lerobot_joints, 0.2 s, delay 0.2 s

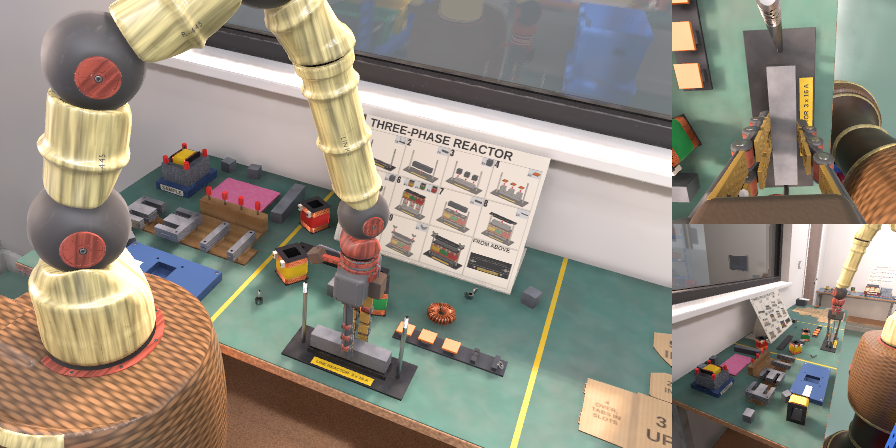R joints 42 13 38 112 0 17 46, 343 -276 53, 0 0 -100, -100 -4 0, 29. Torso joints 257. Base. Camera -445 -601 878, 75 35 -56, 46 -89 6
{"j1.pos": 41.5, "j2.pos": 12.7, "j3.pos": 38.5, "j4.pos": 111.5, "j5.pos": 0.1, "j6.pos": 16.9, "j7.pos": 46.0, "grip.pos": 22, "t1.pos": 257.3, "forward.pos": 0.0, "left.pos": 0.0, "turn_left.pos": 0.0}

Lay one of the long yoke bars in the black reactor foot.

{"j1.pos": 41.6, "j2.pos": 12.7, "j3.pos": 38.5, "j4.pos": 111.5, "j5.pos": 0.2, "j6.pos": 16.7, "j7.pos": 45.8, "grip.pos": 0, "t1.pos": 257.5, "forward.pos": 0.1, "left.pos": 0.0, "turn_left.pos": 0.0}
